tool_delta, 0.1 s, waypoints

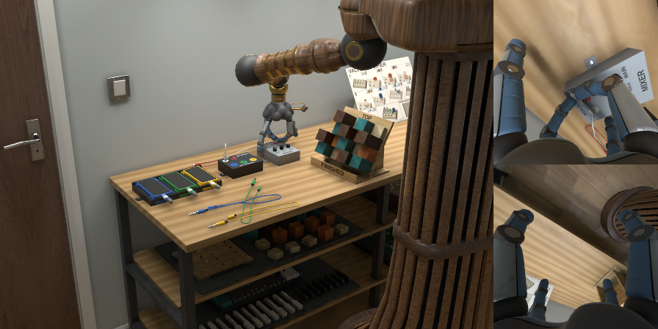R 885 655 2240, 0 100 0, -93 0 -38, 195, tips 0 -110 179, 109 0 179, 0 109 179, -109 0 179. L 123 893 2331, 0 100 0, 74 0 -68, 3, tips 0 11 161, 121 0 175, 0 -12 161, -116 0 176. Base. Camera 938, 0 39 92, 100 1 0

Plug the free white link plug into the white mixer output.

R500500500500500500500t500500500i500500500m500500500r500500500 L502498494500500500497t500495496i500500500m500508494r500500500 B500500500
